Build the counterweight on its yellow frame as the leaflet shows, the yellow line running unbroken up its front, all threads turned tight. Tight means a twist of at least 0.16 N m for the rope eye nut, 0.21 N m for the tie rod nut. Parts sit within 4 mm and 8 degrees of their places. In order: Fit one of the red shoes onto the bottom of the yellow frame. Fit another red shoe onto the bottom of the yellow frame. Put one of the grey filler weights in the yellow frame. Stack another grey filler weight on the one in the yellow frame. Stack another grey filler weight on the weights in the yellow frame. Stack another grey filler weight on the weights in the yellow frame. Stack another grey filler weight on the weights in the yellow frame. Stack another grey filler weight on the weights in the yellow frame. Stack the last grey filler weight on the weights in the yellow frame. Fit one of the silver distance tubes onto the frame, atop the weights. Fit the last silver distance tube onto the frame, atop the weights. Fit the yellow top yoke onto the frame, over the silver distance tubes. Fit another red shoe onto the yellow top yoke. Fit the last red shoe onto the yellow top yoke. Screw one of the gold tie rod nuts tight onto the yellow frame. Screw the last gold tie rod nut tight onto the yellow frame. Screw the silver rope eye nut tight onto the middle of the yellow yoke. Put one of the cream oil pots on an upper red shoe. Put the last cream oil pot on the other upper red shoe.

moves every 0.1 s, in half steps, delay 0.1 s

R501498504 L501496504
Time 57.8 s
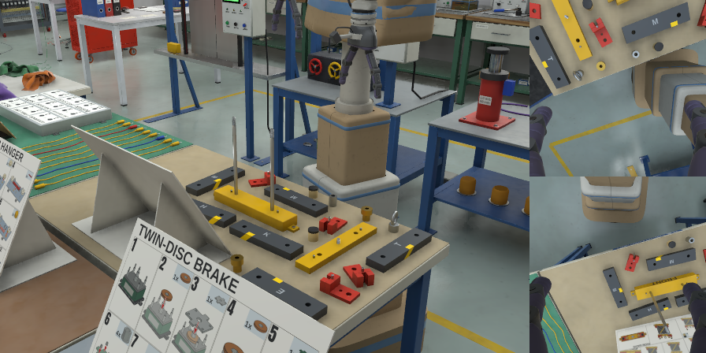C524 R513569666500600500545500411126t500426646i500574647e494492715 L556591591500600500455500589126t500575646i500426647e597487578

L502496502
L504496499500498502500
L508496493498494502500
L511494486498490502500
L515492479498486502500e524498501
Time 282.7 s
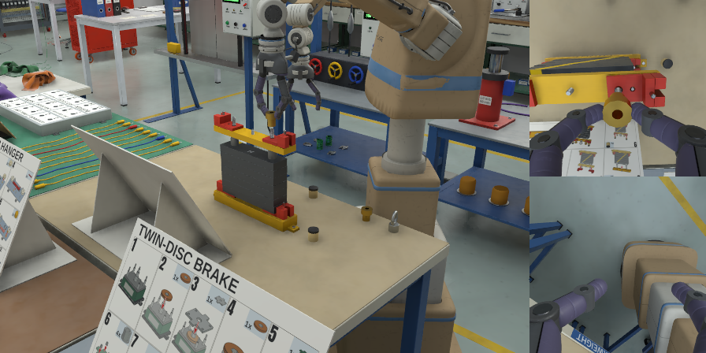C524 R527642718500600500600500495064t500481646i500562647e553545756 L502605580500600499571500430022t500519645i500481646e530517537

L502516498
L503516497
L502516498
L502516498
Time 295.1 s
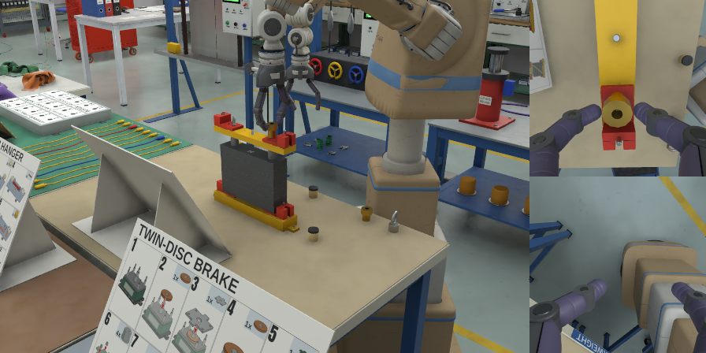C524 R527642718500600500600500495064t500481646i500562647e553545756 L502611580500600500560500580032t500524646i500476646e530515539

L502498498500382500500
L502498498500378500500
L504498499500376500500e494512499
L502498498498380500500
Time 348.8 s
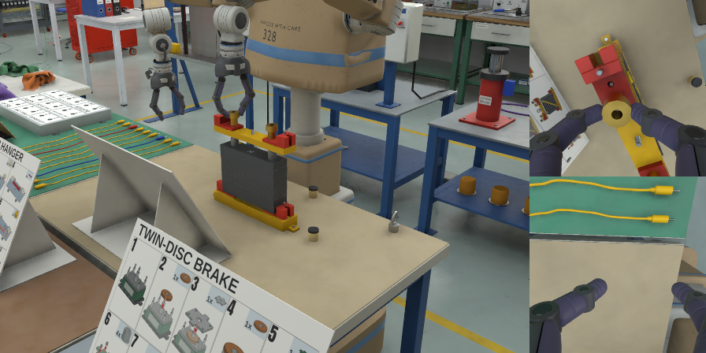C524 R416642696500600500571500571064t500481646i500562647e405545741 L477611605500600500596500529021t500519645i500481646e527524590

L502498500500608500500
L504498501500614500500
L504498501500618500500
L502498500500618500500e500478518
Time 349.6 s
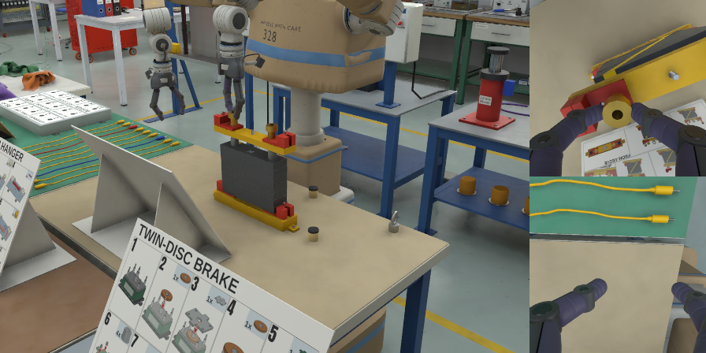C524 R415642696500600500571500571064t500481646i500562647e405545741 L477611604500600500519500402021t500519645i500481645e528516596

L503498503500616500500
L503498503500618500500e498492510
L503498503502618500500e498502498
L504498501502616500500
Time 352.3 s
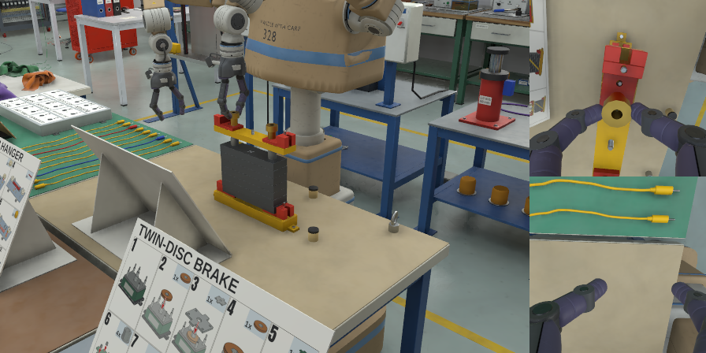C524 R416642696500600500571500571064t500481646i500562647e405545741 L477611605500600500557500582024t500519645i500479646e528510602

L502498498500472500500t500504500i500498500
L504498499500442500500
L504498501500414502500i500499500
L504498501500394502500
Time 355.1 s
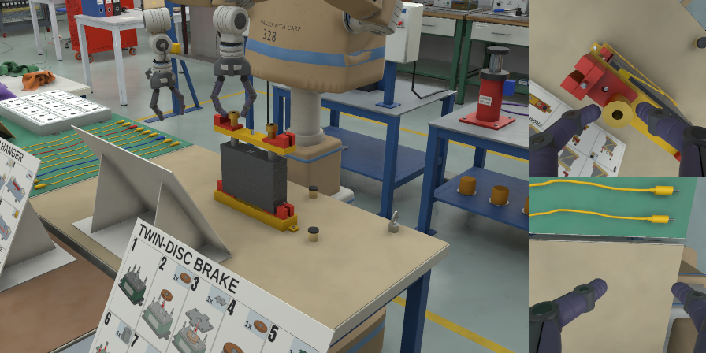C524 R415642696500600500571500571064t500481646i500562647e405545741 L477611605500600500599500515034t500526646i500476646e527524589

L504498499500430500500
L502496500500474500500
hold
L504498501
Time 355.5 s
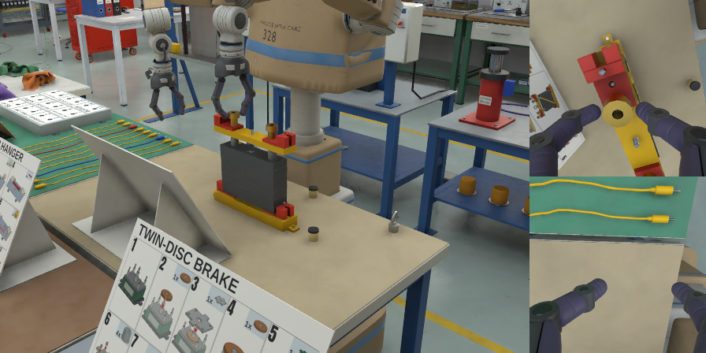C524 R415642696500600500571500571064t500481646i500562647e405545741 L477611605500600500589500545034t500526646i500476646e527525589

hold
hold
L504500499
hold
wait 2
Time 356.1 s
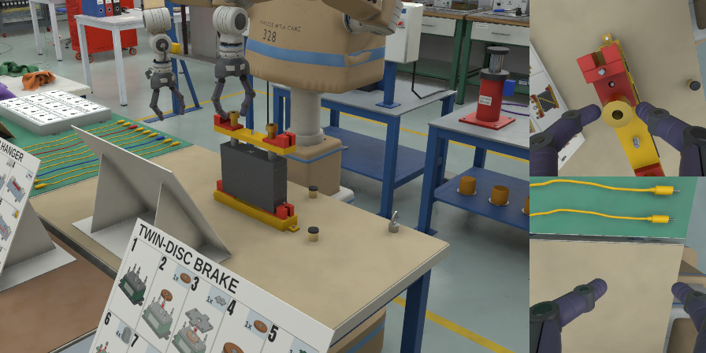C524 R415642696500600500571500571064t500481646i500562647e405545741 L477611604500600500589500545034t500526646i500476646e527525589

L504498501500498502500t500489500i500510501
Lt500492498i500509498
L504498501500498500500t500496499i500503500
L502498500500498500500t500490496i500514495
Lt500479492i500529487
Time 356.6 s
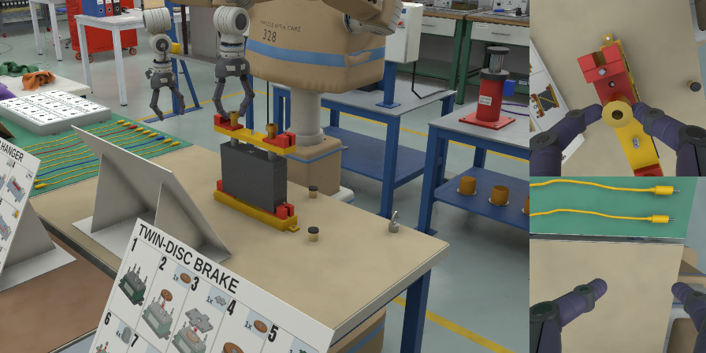C524 R415642696500600500571500571064t500481646i500562647e405545741 L477612604500600500589500546027t500522646i500478647e527526589

L504496501500506500500t500469485i500542476
L504496499500530500500
L504496501500560500500i500541476
L504496501500588500500e499480512
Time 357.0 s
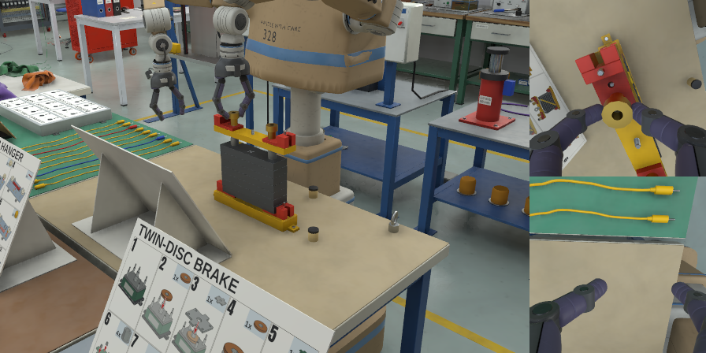C524 R415642696500600500571500571064t500481646i500562647e405545741 L477612604500600500594500533022t500519646i500481646e527525589

L504496501500606500500
L504496501500614500500
L504496501500614500500
L504496501500616500500e500478518
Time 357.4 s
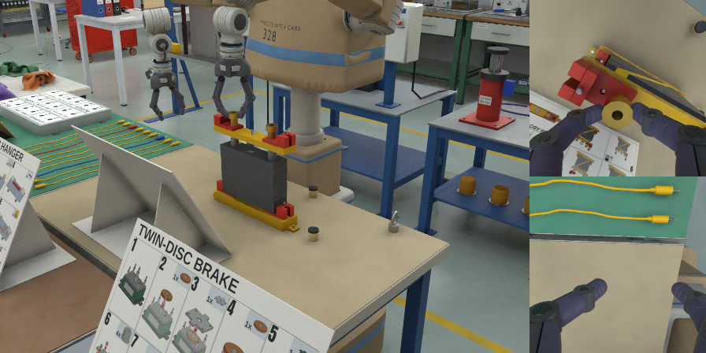C524 R415642696500600500571500571064t500481646i500562647e405545741 L477612604500600500591500458022t500519646i500481646e527520592

L504496501500616500500
L504496501500618500500
L504496501500618500500e498480520
L504496501500618500500
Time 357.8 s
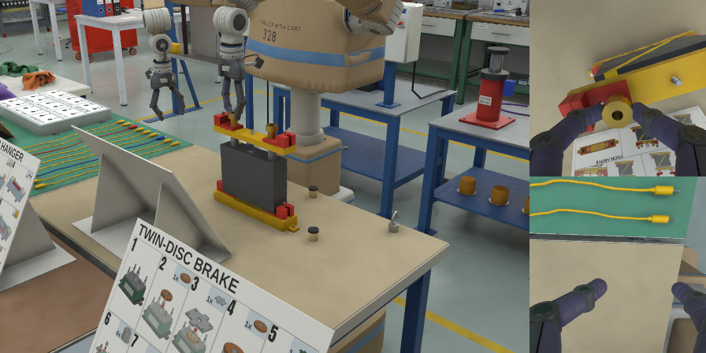C524 R415642696500600500571500571064t500481646i500562647e405545741 L477612604500600500529500404022t500519646i500481646e528516596

L504496501500616500500
L504496501500616500500e498494510
L504496501500616502500e498502502
L504496501500618502500e498504500
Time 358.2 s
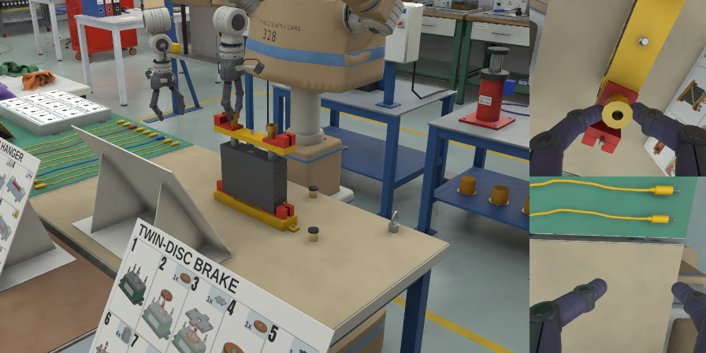C524 R415642696500600500571500571064t500481646i500562647e405545741 L477612604500600500446500416022t500519646i500481646e528514598

L504496501500616500500
L504496501500618500500e496504501
L504496501500614500500
L504496501500614500500e498502500
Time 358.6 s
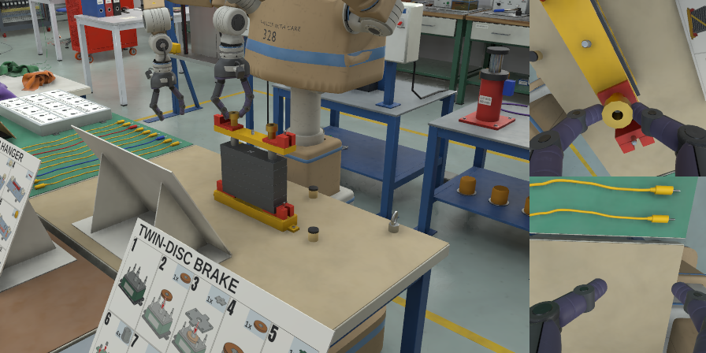C524 R415642696500600500571500571064t500481646i500562647e405545741 L477612604500600500401500484022t500519646i500481646e528513598

L504496501500616502500e498504498
L504496501500616502500e499506496
L504496501500618500500
L504496501500618500500e495502503
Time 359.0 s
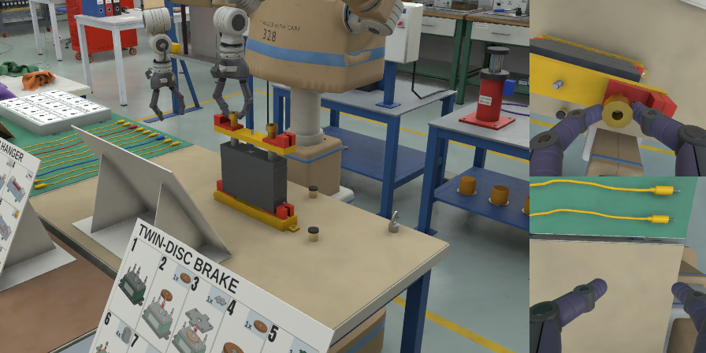C524 R415642696500600500571500571064t500481646i500562647e405545741 L477612605500600500422500563022t500519646i500481646e528513598

L504496499500618500500e498504498
L504496499500618500500e498504498
L504496499500616500500
L504496499500616500500
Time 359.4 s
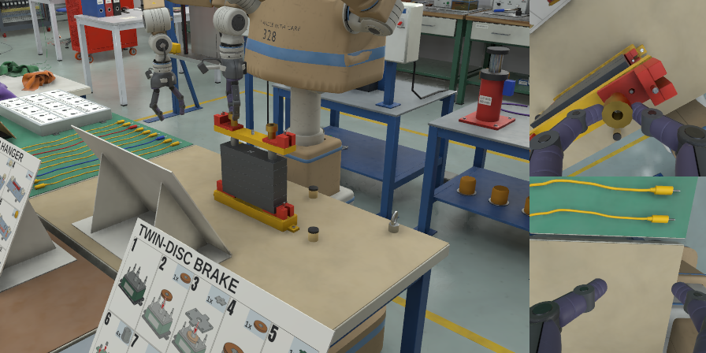C524 R415642696500600500571500571064t500481646i500562647e405545741 L477612605500600500497500600022t500519646i500481646e528513599

L504496499500608500500
L504496499500570500500
hold
hold
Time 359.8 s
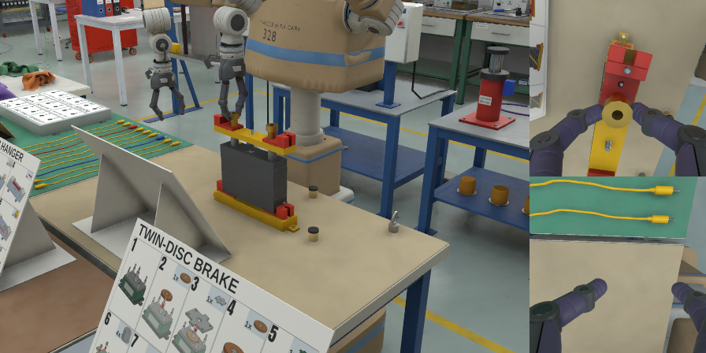C524 R415642696500600500571500571064t500481646i500562647e405545741 L477612605500600500556500583022t500519646i500481646e527511601

L504496501500500500500
Lt500477490i500532484
Lt500492497i500512496
L504496499500502500500t500501500i500499500
Lt500503500i500497500
L504496501500498500500t500504500i500496500
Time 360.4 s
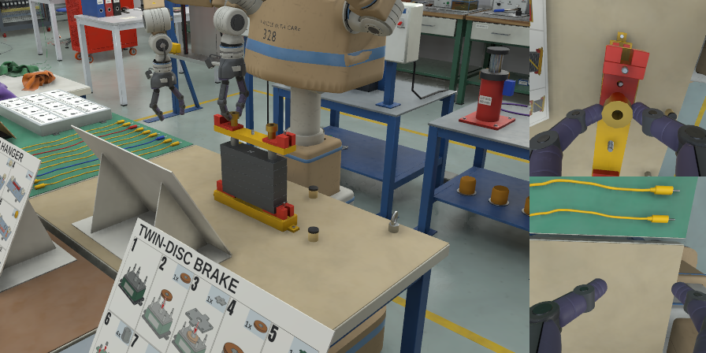C524 R415642696500600500571500571064t500481646i500562647e405545741 L477612604500600500557500582026t500521646i500479647e527511602

L504498501500472502500
L502498500500442502500
L502498500502416500500t500501500
L504498501502396500500t500501500
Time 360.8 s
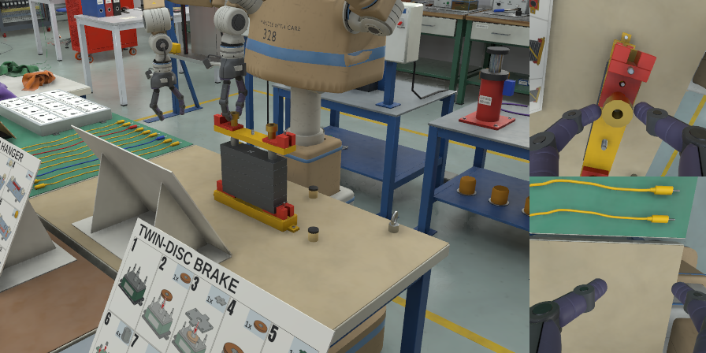C524 R415642696500600500571500571064t500481646i500562647e405545741 L477612604500600500532500595032t500524646i500476646e528512599

L504498501500390500500
L504498501500390500500i500499500
L504498501500388500500
L504498499500384500500
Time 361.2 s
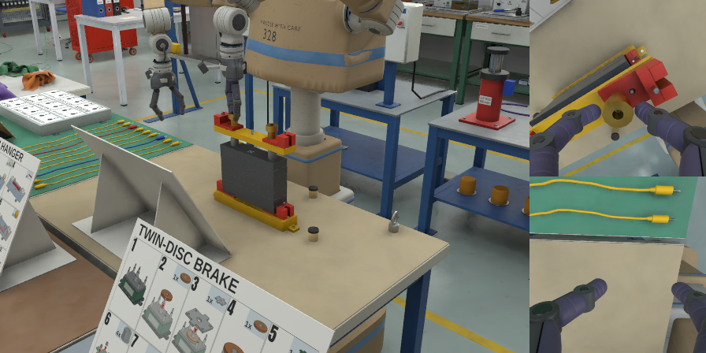C524 R415642696500600500571500571064t500481646i500562647e405545741 L477612604500600500454500589033t500525646i500475647e528517595

L504498501500386500500
L504498501500390500500
L502498500500388500500e493518494
L504498501500386500500
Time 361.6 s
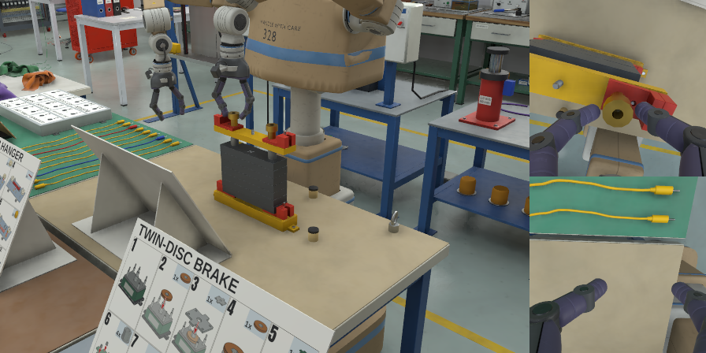C524 R415642696500600500571500571064t500481646i500562647e405545741 L477612604500600500403500526034t500525646i500475647e528521591

L504498501500388500500
L504498501500388500500
L504498501500388500500e494508501
L504498501500388500500
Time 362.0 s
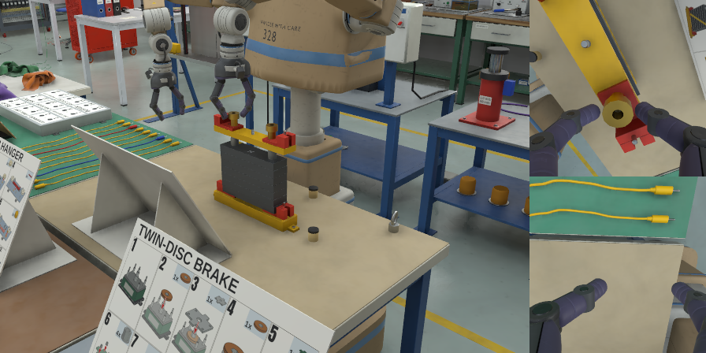C524 R415642696500600500571500571064t500481646i500562647e405545741 L477612604500600500415500447034t500525646i500475647e527524590

L504496501500388500500e495502505
L504498499500386500500
L504498501500386500500e497500503
L504498501502388500500e497498503
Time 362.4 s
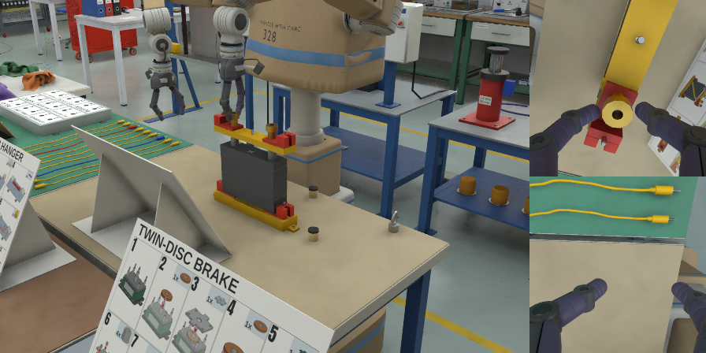C524 R415642696500600500571500571064t500481646i500562647e405545741 L477612604500600500482500402034t500525646i500475647e527525589

L504498501502390500500e497496503
L504498501500388500500
L504498499500388500500e495502503
L504498501500396500500e499498504
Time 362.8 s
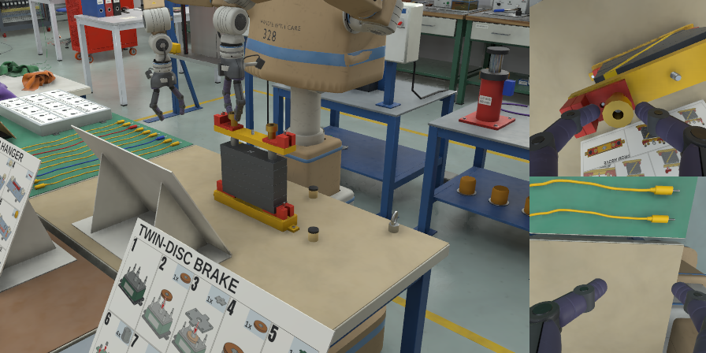C524 R415642696500600500571500571064t500481646i500562647e405545741 L477612605500600500560500420034t500525646i500475647e527524590

L504496501500434500500
hold
hold
hold
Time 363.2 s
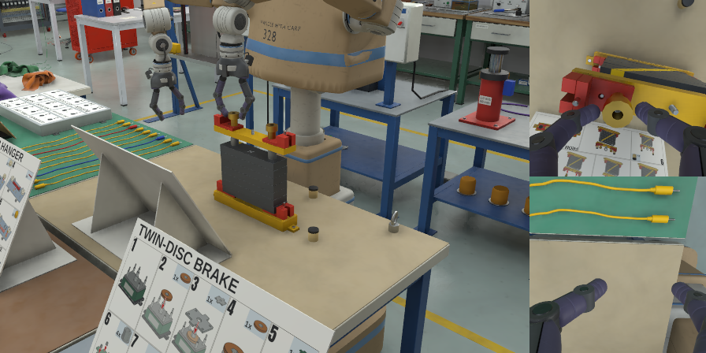C524 R415642696500600500571500571064t500481646i500562647e405545741 L477612604500600500586500449034t500525646i500475647e527524590

L504498501500498500500t500495500i500505500
hold
Lt500495500i500505500
L502498498500498502500i500505500
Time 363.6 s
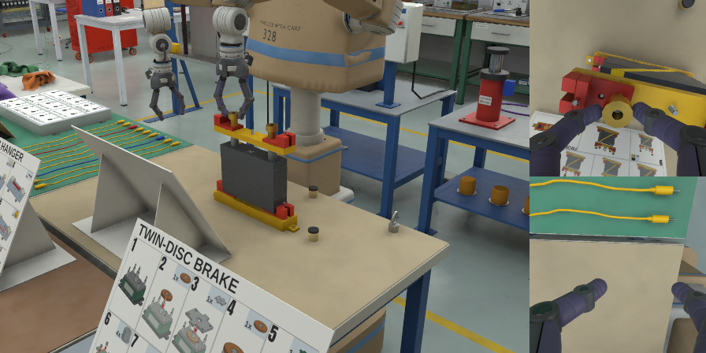C524 R415642696500600500571500571064t500481646i500562647e405545741 L477612605501600500587499450026t500521646i500479647e527524590

Lt500494498i500508497
L504498501500506500500t500483493i500524490
L504498501500532500500t500473487i500537480
L504498501500560500500t500471485i500540476
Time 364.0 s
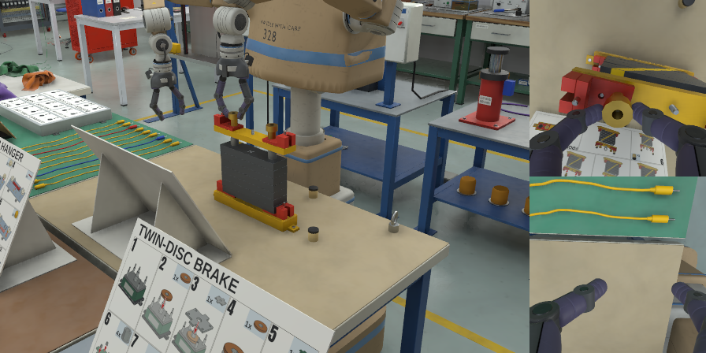C524 R415642696500600500571500571064t500481646i500562647e405545741 L477612604500600500582500443022t500519645i500481646e527524590

L504496501500588500500t500471485e499482512
L504496501500608500500i500540477
L504496501500618500500
L504496501500620500500e500478518
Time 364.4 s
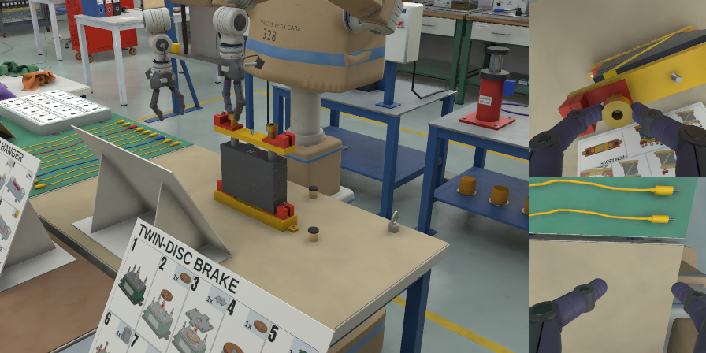C524 R415642696500600500571500571064t500481646i500562647e405545741 L477612604500600500524500403021t500519645i500481646e527520592

L504496501500620500500
L504496501500618500500
L504496501500620500500
L504496501500622500500e499478524
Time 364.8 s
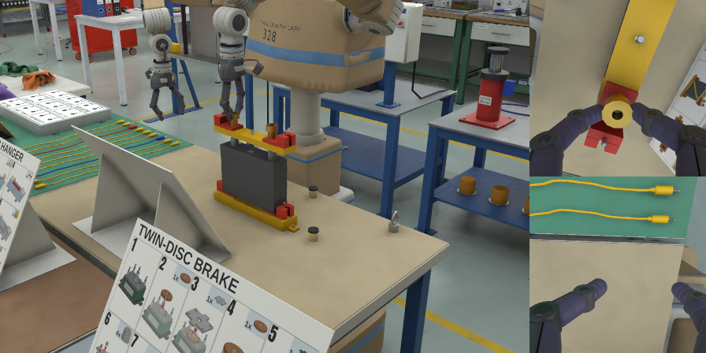C524 R415642696500600500571500571064t500481646i500562647e405545741 L477612604500600500441500419021t500519645i500481646e527516596

L504496501500620502500e499486516
L504496499500618502500e499496506
L504496499500620500500e498500502
L504496499500618500500e496504501
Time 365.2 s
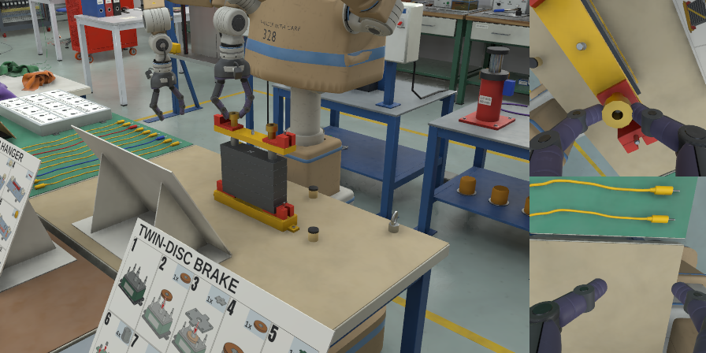C524 R415642696500600500571500571064t500481646i500562647e405545741 L477612604500600500400500493021t500519645i500481646e528514598

L504496499500620500500
L504496499500620502500e497500503
L504496499500622502500e498504498
L504496499500622500500e498506498
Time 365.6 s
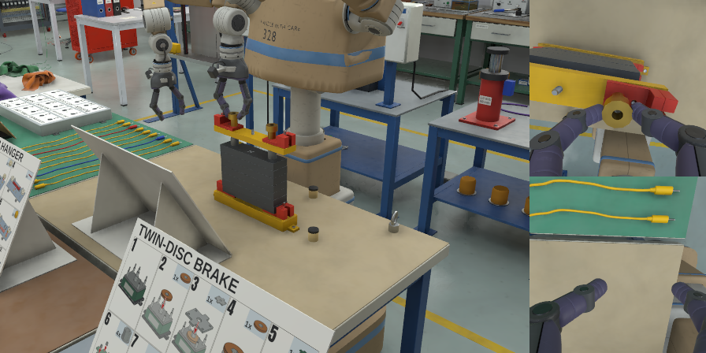C524 R415642696500600500571500571064t500481646i500562647e405545741 L477612605500600500430500571021t500519645i500481646e528514598

L504496499500622500500e497502503
L504496499500614500500e496504499
L504496501500572500500
L504496499500530502500
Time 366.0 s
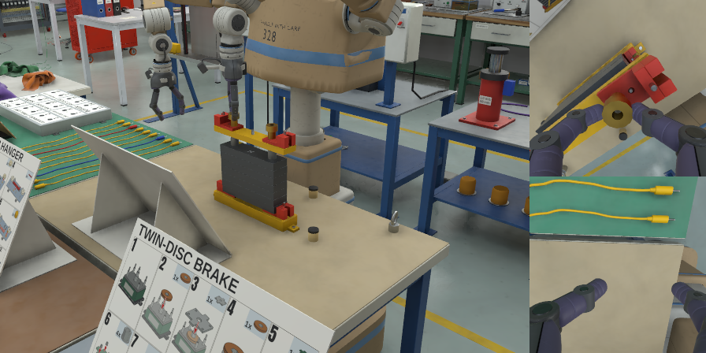C524 R415642696500600500571500571064t500481646i500562647e405545741 L477612604500600500494500600022t500519645i500481646e527514598

hold
hold
L508498500500522498500
L508498500500540498500
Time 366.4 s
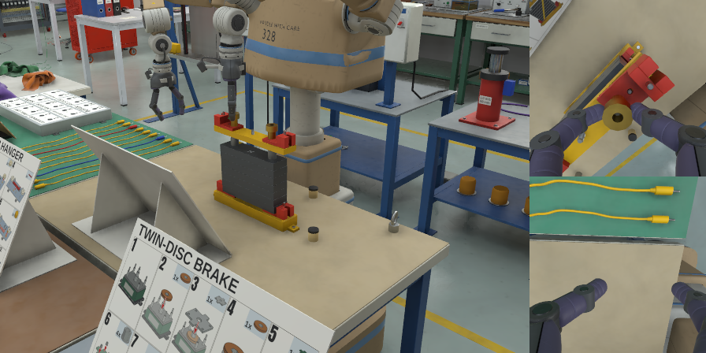C524 R415642696500600500571500571064t500481646i500562647e405545741 L476612605500600500503500600021t500519645i500481646e528514598

L510498500500532500500
L513498499500512500500
hold
hold
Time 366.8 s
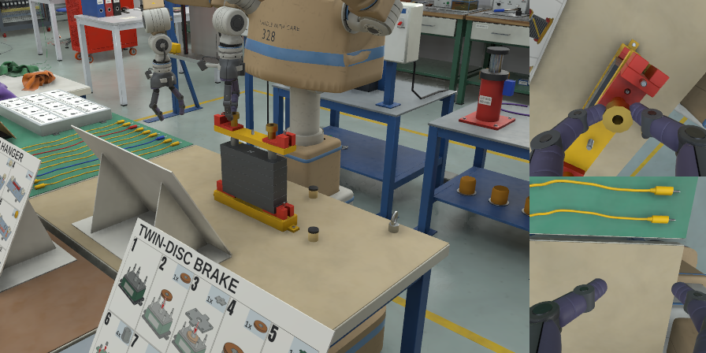C524 R415642696500600500571500571064t500481646i500562647e405545741 L476612605499600500518500598020t500519645i500482646e528513598

Lt500478490i500531484
Lt500492497i500511496
Lt500501500i500499500
Lt500503500i500497500
L511498498t500504500i500496500
Lt500507500i500493500
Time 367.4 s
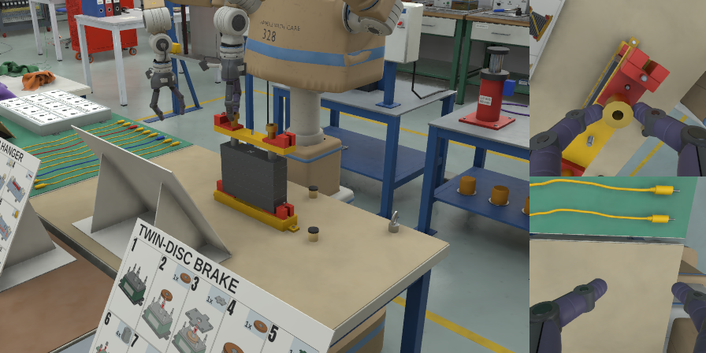C524 R416642696500600500571500571064t500481646i500562647e405545741 L477612604500600500518500598028t500523646i500478646e528513598

Lt500507500i500493500
Lt500503500i500495500
Li500498500
hold
